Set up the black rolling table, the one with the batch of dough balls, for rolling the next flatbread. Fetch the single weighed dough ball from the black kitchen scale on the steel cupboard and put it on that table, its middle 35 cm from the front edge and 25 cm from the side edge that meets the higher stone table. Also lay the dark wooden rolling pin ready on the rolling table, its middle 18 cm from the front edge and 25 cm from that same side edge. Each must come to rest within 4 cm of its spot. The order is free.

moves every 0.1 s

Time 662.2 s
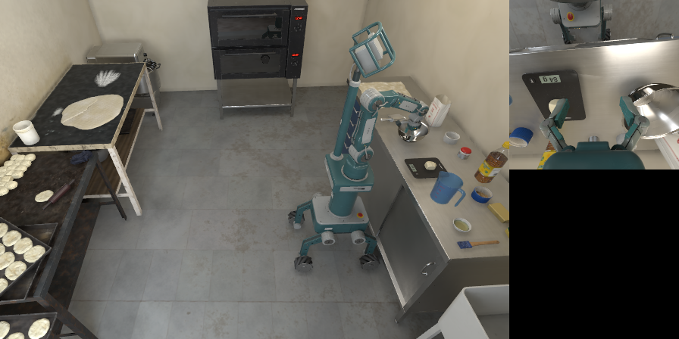C544 R733794621499600500497500600070

R500499499
R504499494
R512499485
R520499477500499500500
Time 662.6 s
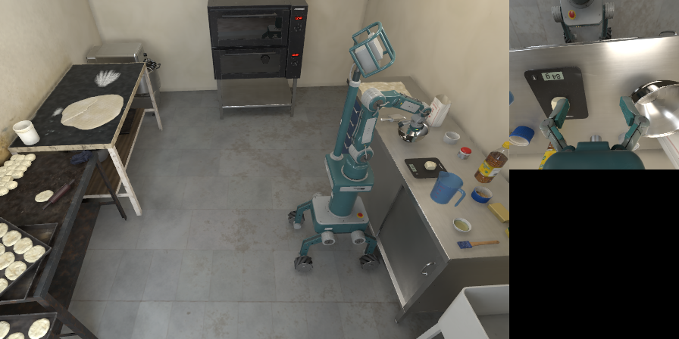C544 R736794617499600500497500600070

R525501471500498500500
R528503468500498499500
R530505466500498499500
R529507467499498499500
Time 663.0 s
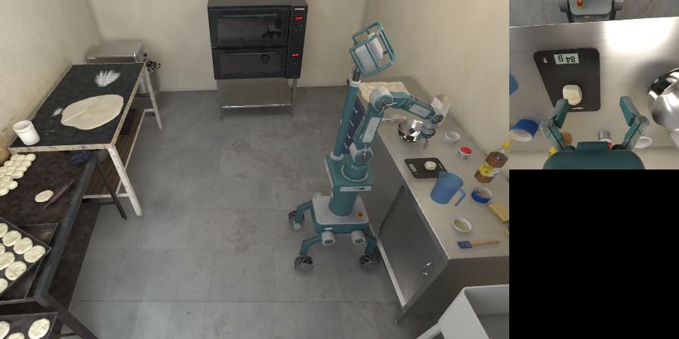C544 R749796604499600501494499600070

R527509470499498499500
R524511473500498499500
R521512476500498500500
R517513480
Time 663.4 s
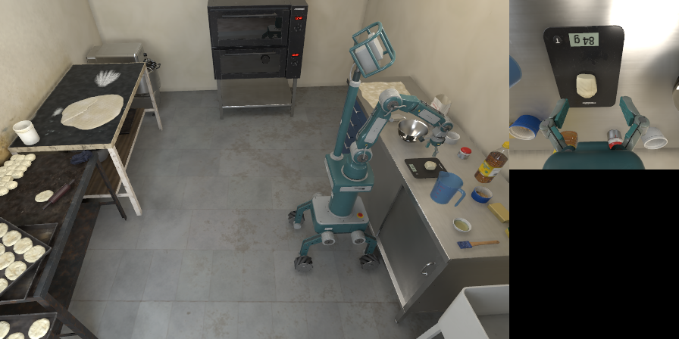C544 R759801593499600501491499600070

R514513484499499499500
R509510489
hold
hold
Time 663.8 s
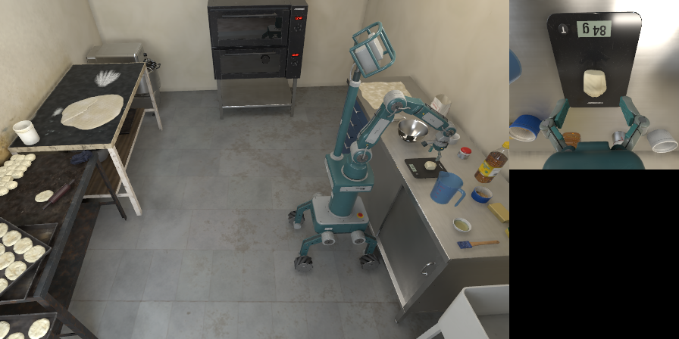C544 R763805589500600500490500600070

hold
hold
hold
R498497500
hold
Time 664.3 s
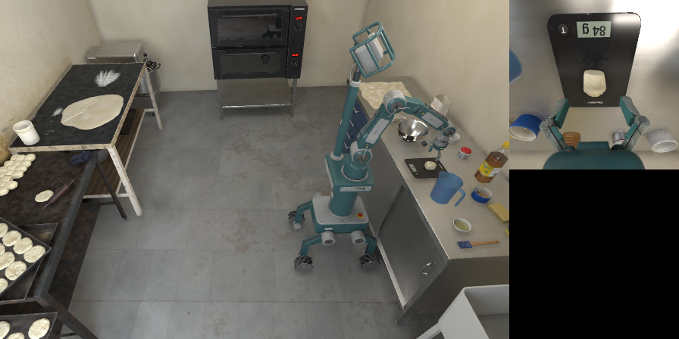C544 R762805590500600500490500600070

hold
R500500499
R502509499
R505520500
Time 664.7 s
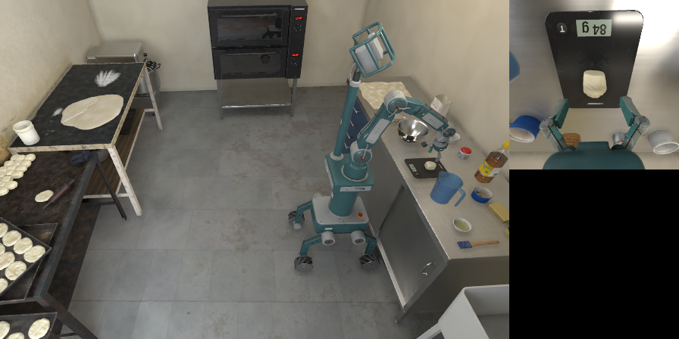C544 R763808589500600500490500600070

R506526500
R505527500
R503525500
R501521500
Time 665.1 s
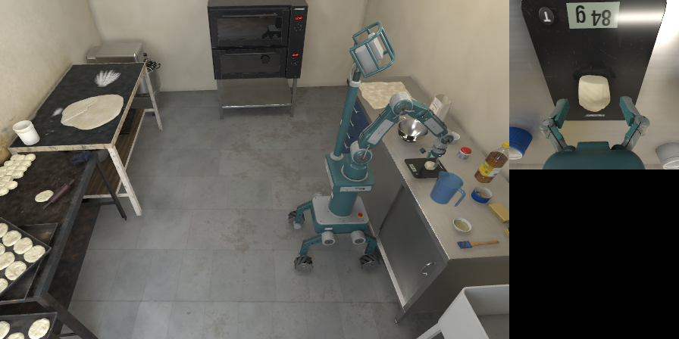C544 R766820590500600500490500600070

R500516500
R499512500
R499507499
R499501499
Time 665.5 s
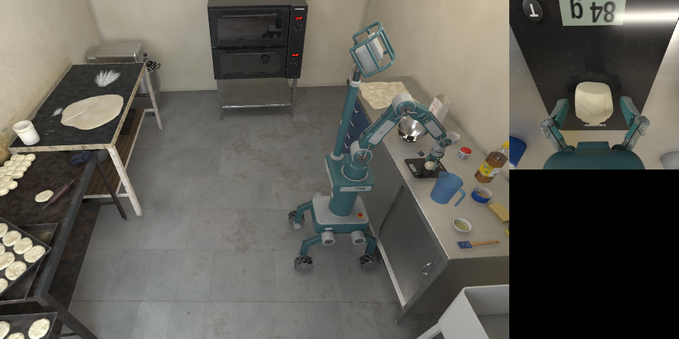C544 R766825590500600500490500600070

hold
hold
R499498500500500500469
hold
hold
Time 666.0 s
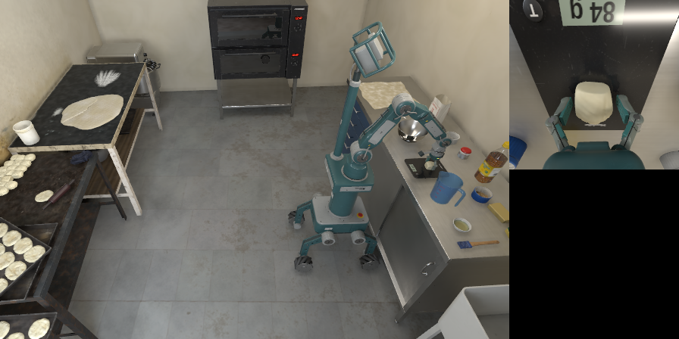C544 R766824590500600500490500600055

hold
hold
hold
R499497499
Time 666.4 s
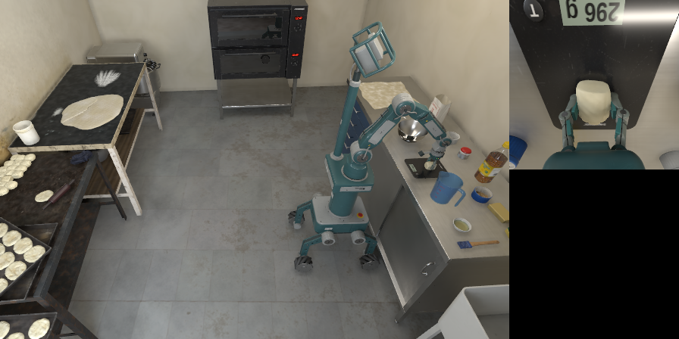C544 R766824590500600500490500600040

R499485499
R499471500
R497458501501501500500
R494449502
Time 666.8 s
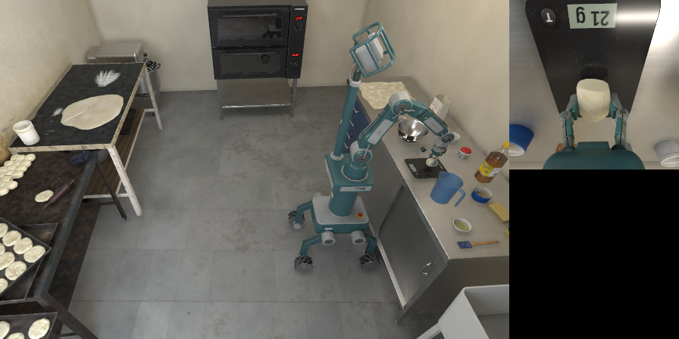C544 R765814590500600500491500600039

R489446505500502500500
R483448508500502500500
R477453511500502500500
R472457514500502501500
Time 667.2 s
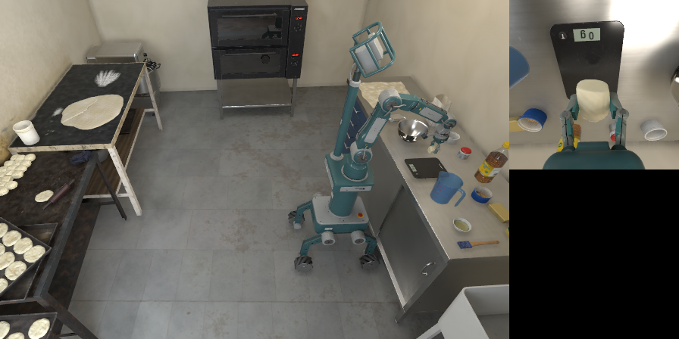C544 R759792593500600500494500600039

R468464516500502501500
R467471516500502500500
R470479515
R474485513501501501500
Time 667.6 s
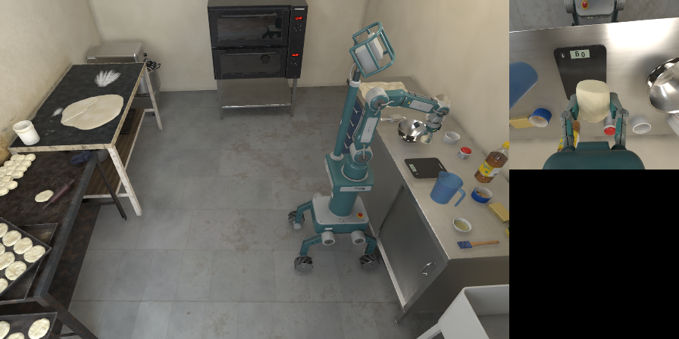C544 R745780600501600500496500600039

R484491508
hold
hold
hold
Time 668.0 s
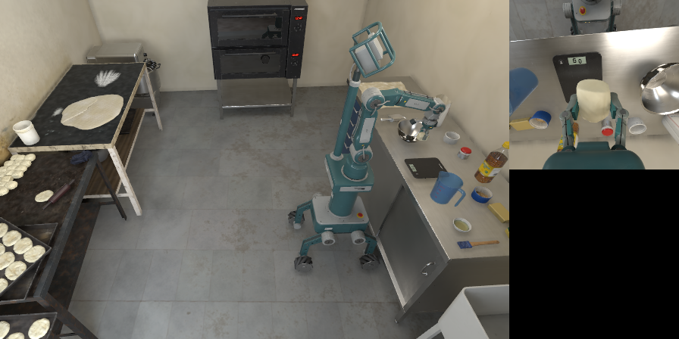C544 R741778603500600500497500600039

hold
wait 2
R500499498
hold
hold
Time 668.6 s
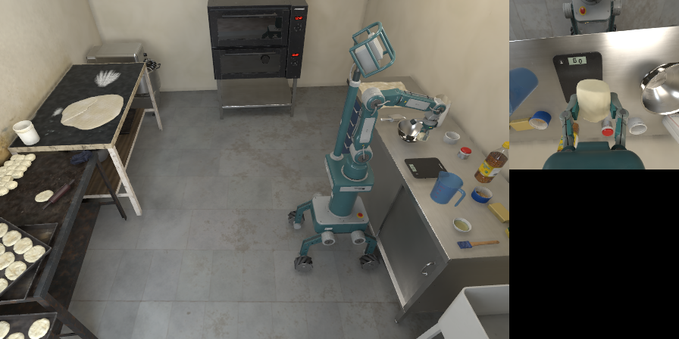C544 R742778602499600501497499600039

hold
B499499499
B496496494
R499498499 B492493488
B487488482
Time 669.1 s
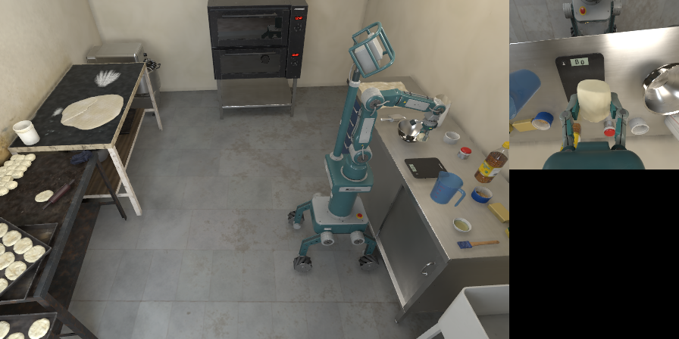C544 R740778600499600500498500600039

B483484476
B479481469
B474478463
B470474458
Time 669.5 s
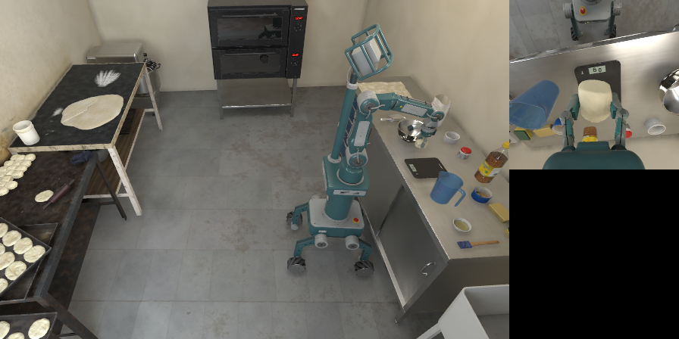C544 R731778584499600501507499600039

B467471453
B463469447
B459466442
B456463438
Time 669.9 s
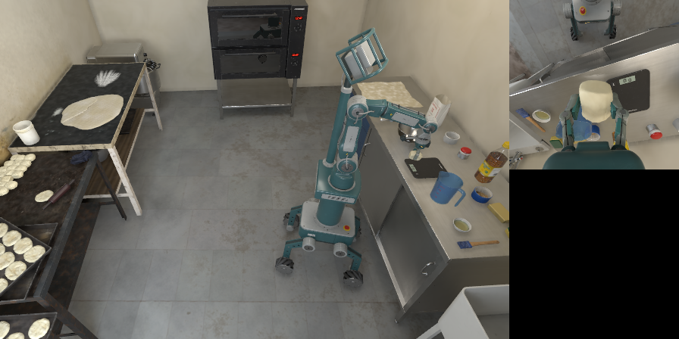C544 R712778558500600501523499597039

B454461435
B451460431
B448458428
B446456425
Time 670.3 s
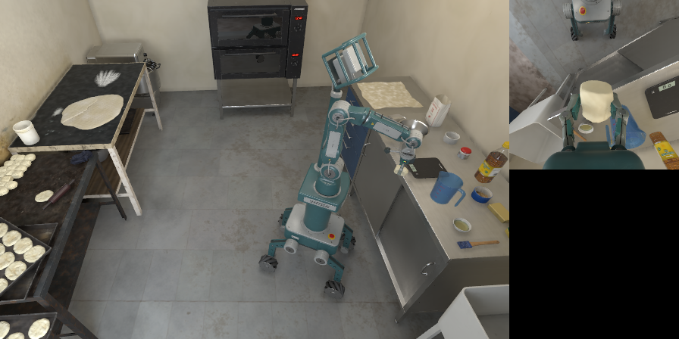C544 R681778530500600501542499591039

B445455423
B444454421
B443454421
B442454420
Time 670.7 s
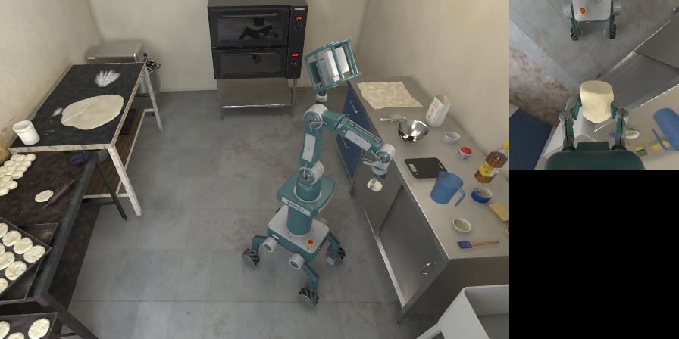C544 R639778506500600501562499578039

R500498501499500500500 B442454419
B442453420
R500499501 B443454421
B444455422
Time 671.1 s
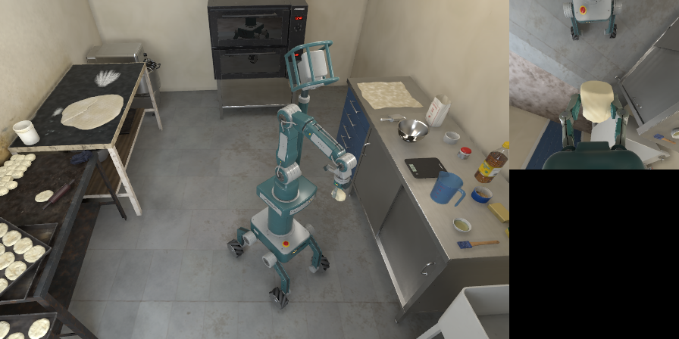C544 R591778493500600500579500561039

B446456424
B448457427
B450459429
R501498502 B452460433
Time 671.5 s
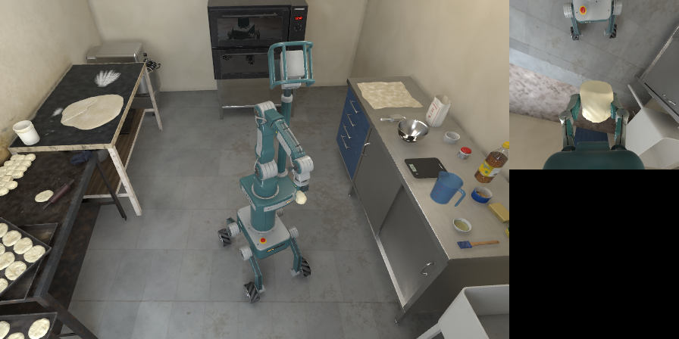C544 R546778491500600500591500542039

B455462437
B458465441
B462468445
B465470450
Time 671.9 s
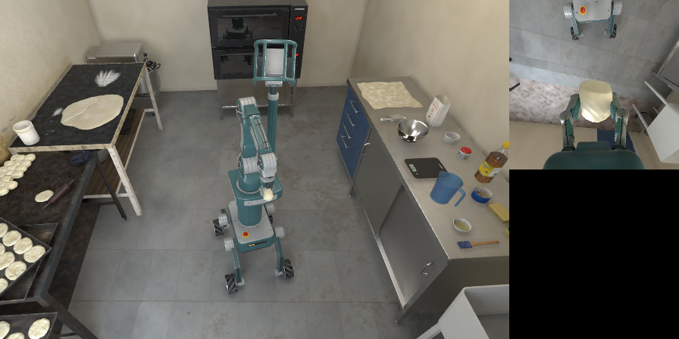C544 R510778497500600500597500525039

B469473455
B473476461
B477480467
B481483473
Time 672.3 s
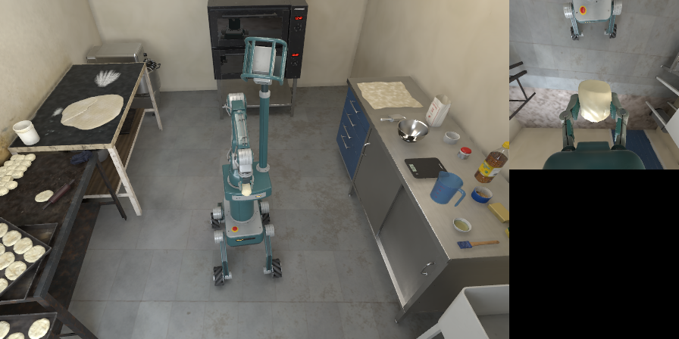C544 R486778505500600500599500513039

B486487479
B490491485
B494495491
B499498496
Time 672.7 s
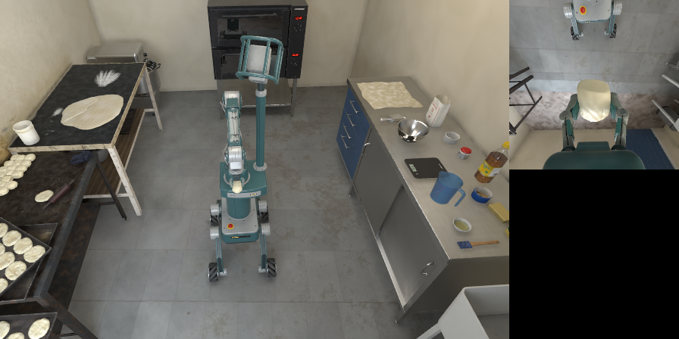C544 R478778509500600500600500508039

B504497495
B508494489
B512489482
B516484475
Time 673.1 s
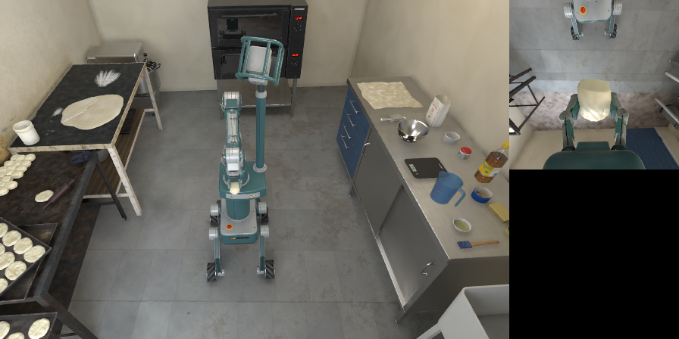C544 R474778506500600500600500505039

B520480467
B524477461
B527474455
B531471449
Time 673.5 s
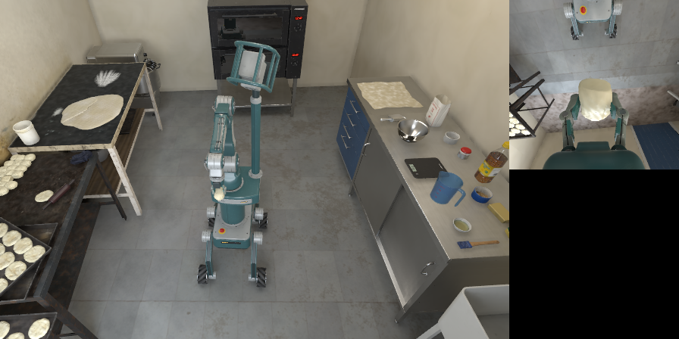C544 R454778495500600500600500493039

B534467443
B537464438
B539461433
B542458429
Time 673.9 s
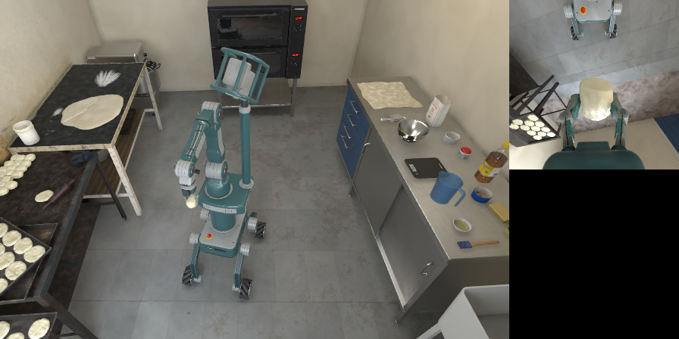C544 R421778484500600500597500475039

B544455425
B546453422
B547452419
B548451418
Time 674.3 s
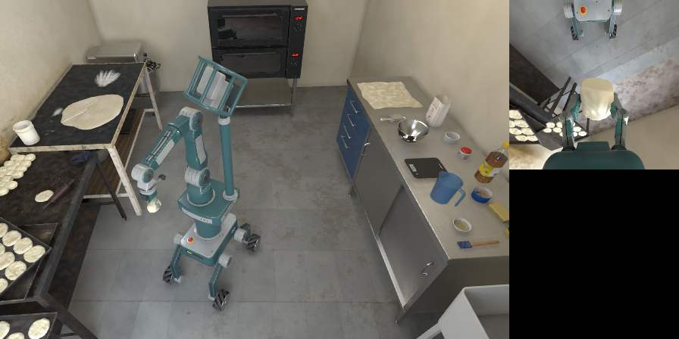C544 R377778478500600500588500453039

B549450417
B549449416
B549449415
B549450415
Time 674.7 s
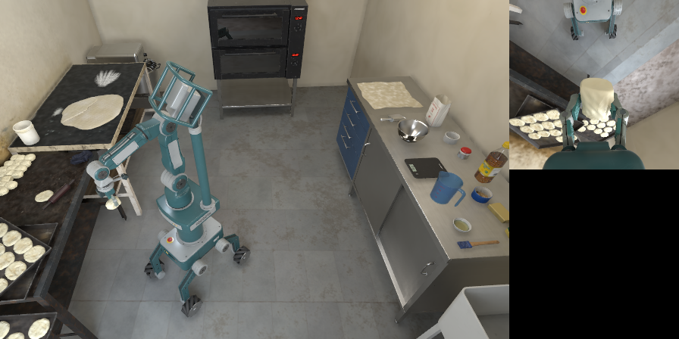C544 R329778484500600500574500433039

B549451417
B548451418
B546452420
B545454423
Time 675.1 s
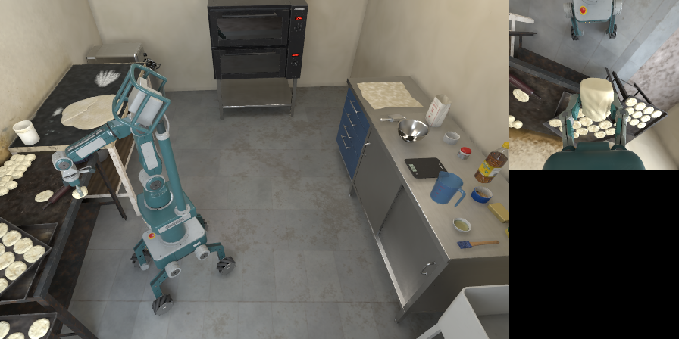C544 R285778501500600500555500416039

B543456426
B541459430
B539461434
B537464439
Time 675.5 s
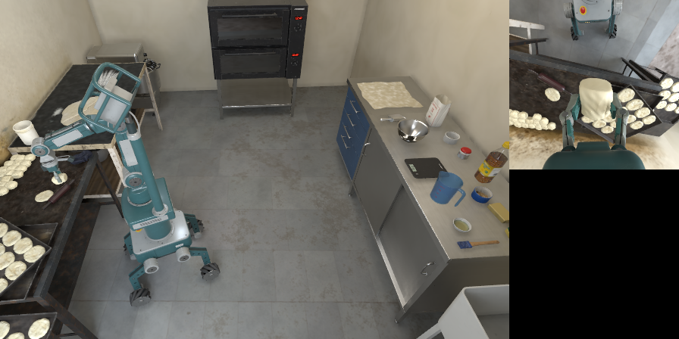C544 R255778522500600500538500408039

B534468444
B530471450
B526474455
B523478462
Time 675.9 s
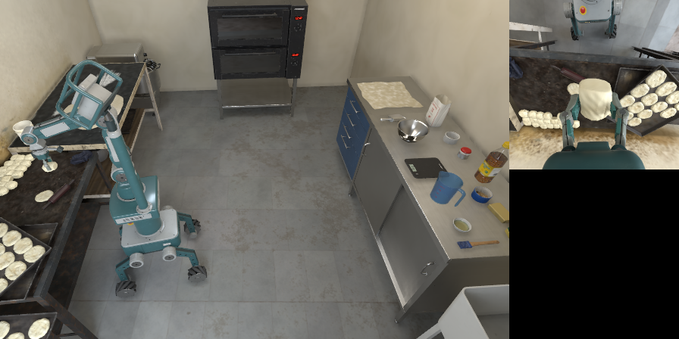C544 R231778546500600500521500402039

B519482468
B515486475
B511490482
B507494489
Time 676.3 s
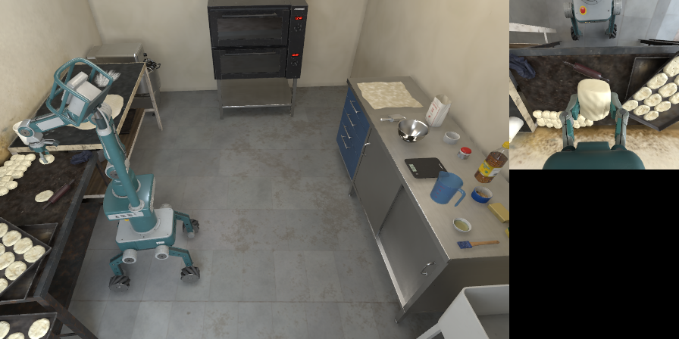C544 R222778557500600500514500401039

hold
hold
R499499500
R489504505500502500500
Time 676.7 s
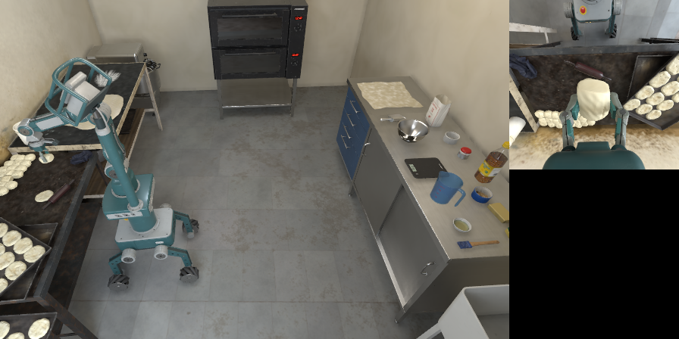C544 R221778559500600500512500401039

R478510511500504500500
R468516517500506500500
R462519520500508500500
R459521522500510501500
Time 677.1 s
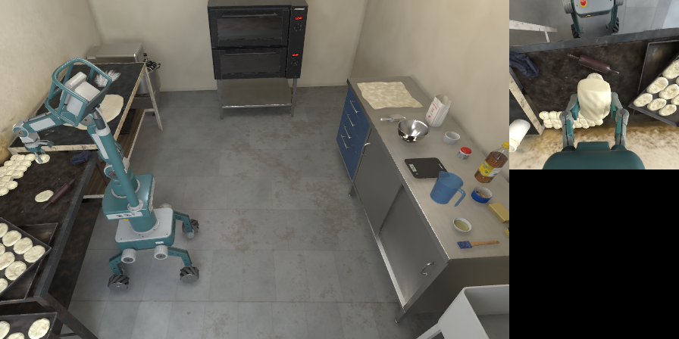C544 R208785565501600500504500400039

R458522522500511501500
R458524522500511501500
R458525522500512501500
R459526521500513500500
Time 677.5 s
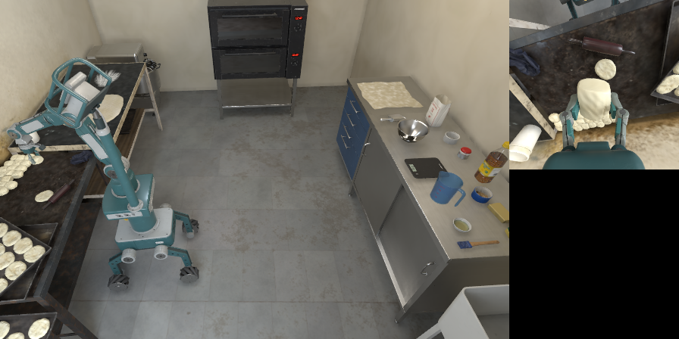C544 R192794573500600500489500401039

R460527520501513500500
R461528520501513501500
R461528520500513501500
R462529520500513501500
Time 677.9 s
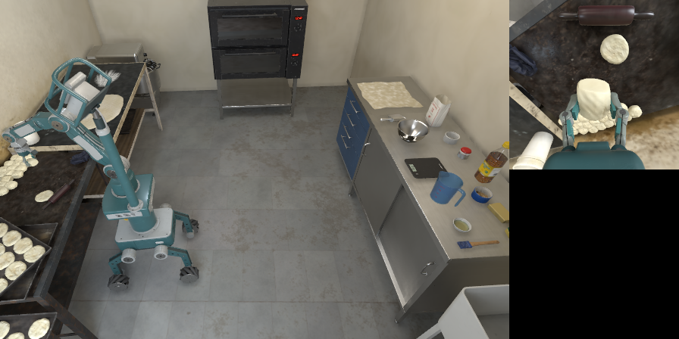C544 R172808583501600500468500405039

R463531519500513501500
R464532519500512501500
R464533518500512501500
R466533517501511501500
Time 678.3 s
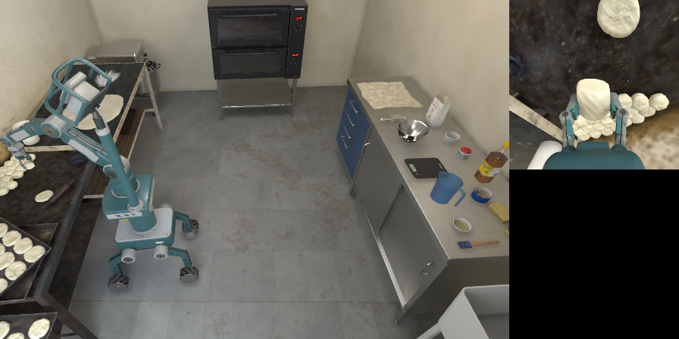C544 R155822591501600500451500413039

R469533516501510501500
R473530514500508501500
R476527512500507501500
R480523510500505501500
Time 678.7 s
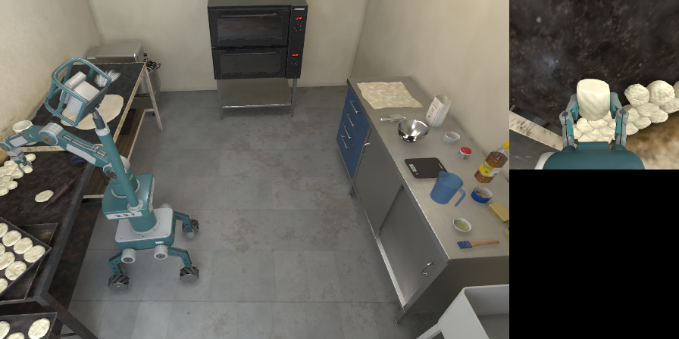C544 R143836597501600500440501420039

R484519508500504501500
R491509504
R498502501
hold
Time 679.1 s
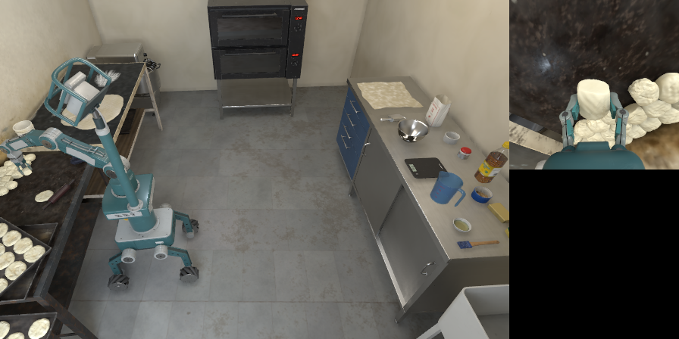C544 R138842599500600500438500422039

hold
hold
hold
R500497500
hold
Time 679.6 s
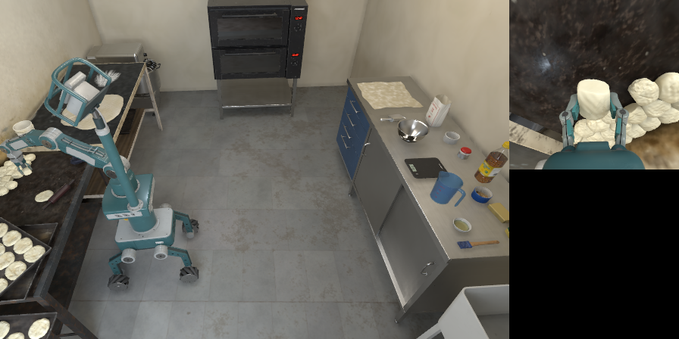C544 R138842599500600500438500422039

hold
hold
R498508501
R495517502500501500500
R495523502
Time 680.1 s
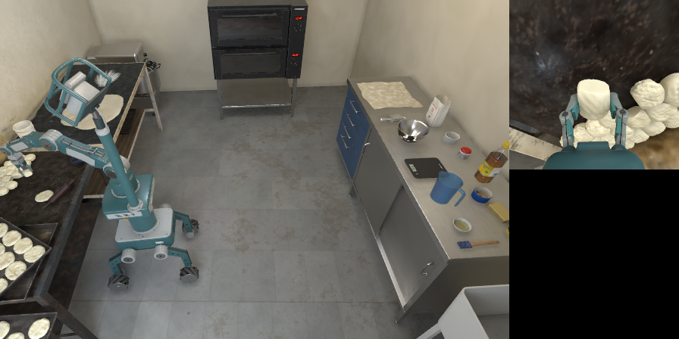C544 R137847600500600500437500422039

R496522502
R497521501
R498518501
R499514501500500501500
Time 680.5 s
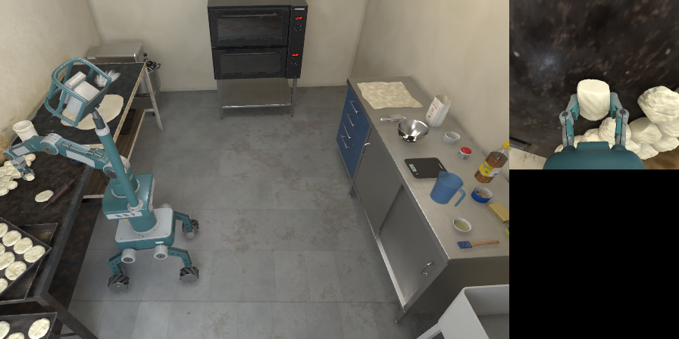C544 R135857600501600500437500422039

R500510501
R501505500
hold
hold
hold
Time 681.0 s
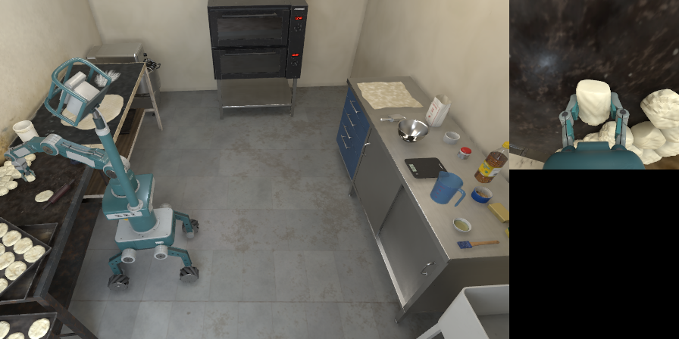C544 R135859600500600500437500422039

R501500500500500500516
hold
hold
hold
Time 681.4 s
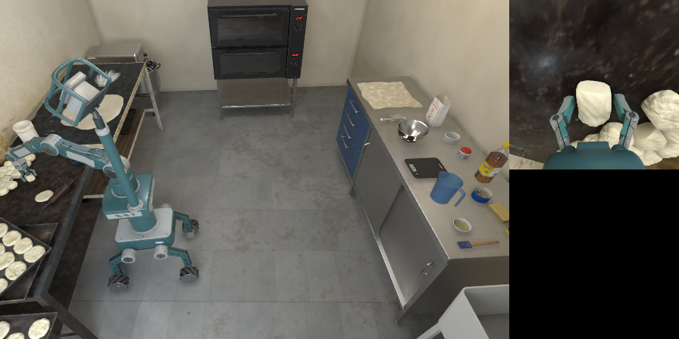C544 R135859600500600500437500422056

hold
hold
R502485499
R503470497
R508457494500503500500
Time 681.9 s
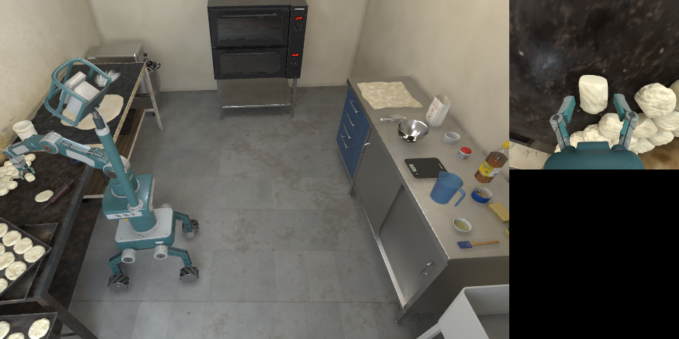C544 R136851599500600500436500423056

R514455491500507500500
R521460486500512500500
R528471481500517499500
R531483479500519500500
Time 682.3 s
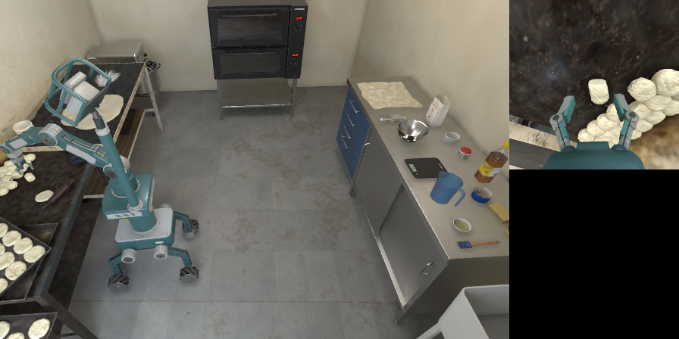C544 R145837593500600500422500437056

R532491479499519500500
R531497480499519500500
R529499481500518499500
R528500481500518499500
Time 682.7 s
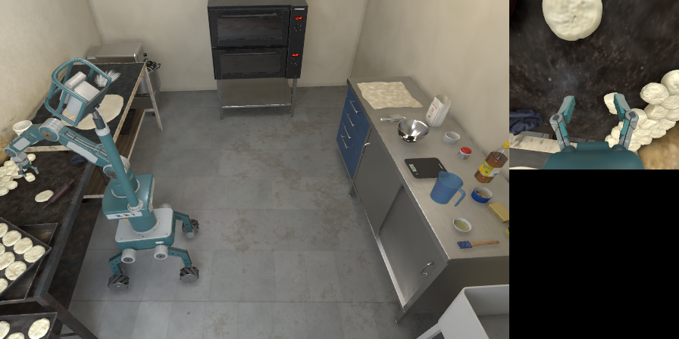C544 R158836584500600500408500461056

R528499482499519500500
R528499482499519500500
R528500482500519500500
R529500482500518500500
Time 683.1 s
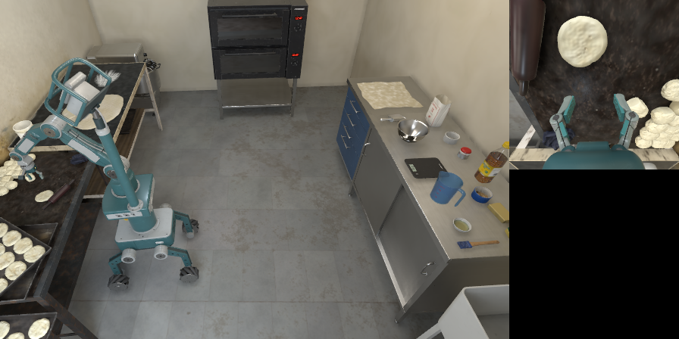C544 R170837576500600500401500489056

R530500481499518500500
R530500481499519500500
R531500480500519500500
R532499480500517500500
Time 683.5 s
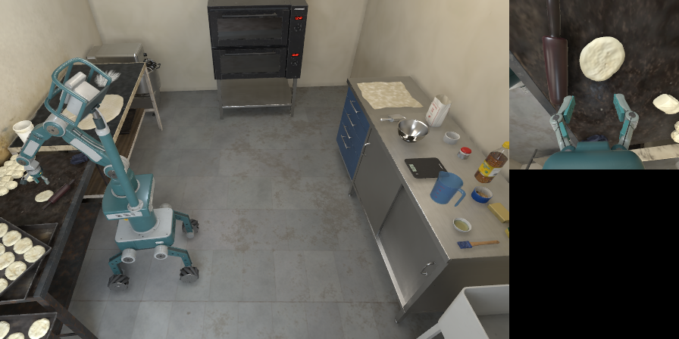C544 R183837568499600501401499517056

R532500479499516499500
R529500482499513499500
R523500485500510500500
R514499491
